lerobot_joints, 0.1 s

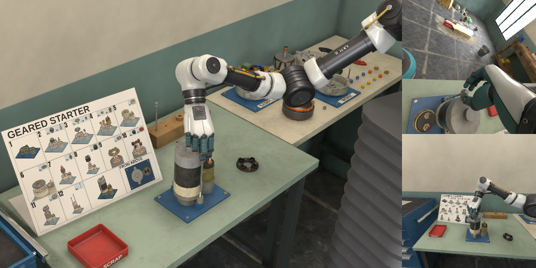R joints 36 24 78 59 -103 -67, 524 -304 207, 0 0 -100, 28 96 0, 15, tips 15 32 124, 23 62 126, 6 62 125, -10 41 65, -22 39 60. Torso joints 449. Base. Camera 1197 760 1107, -44 -71 -56, -86 50 5
{"j1.pos": 36.3, "j2.pos": 24.1, "j3.pos": 77.7, "j4.pos": 58.6, "j5.pos": -103.5, "j6.pos": -66.6, "grip.pos": 16, "thumb_x.pos": 15.1, "thumb_y.pos": 31.6, "thumb_z.pos": 124.2, "index_x.pos": 23.4, "index_y.pos": 61.8, "index_z.pos": 125.9, "middle_x.pos": 5.9, "middle_y.pos": 62.2, "middle_z.pos": 125.1, "ring_x.pos": -10.3, "ring_y.pos": 40.6, "ring_z.pos": 65.5, "little_x.pos": -21.7, "little_y.pos": 38.8, "little_z.pos": 59.5, "t1.pos": 448.8, "forward.pos": 0.0, "left.pos": 0.0, "turn_left.pos": 0.0}

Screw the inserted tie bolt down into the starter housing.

{"j1.pos": 36.7, "j2.pos": 23.9, "j3.pos": 77.0, "j4.pos": 58.2, "j5.pos": -103.3, "j6.pos": -66.9, "grip.pos": 12, "thumb_x.pos": 15.1, "thumb_y.pos": 34.6, "thumb_z.pos": 124.3, "index_x.pos": 23.4, "index_y.pos": 56.8, "index_z.pos": 124.9, "middle_x.pos": 5.8, "middle_y.pos": 59.2, "middle_z.pos": 125.1, "ring_x.pos": -10.4, "ring_y.pos": 40.8, "ring_z.pos": 64.8, "little_x.pos": -21.5, "little_y.pos": 38.8, "little_z.pos": 59.5, "t1.pos": 448.9, "forward.pos": -0.1, "left.pos": -0.1, "turn_left.pos": 0.0}
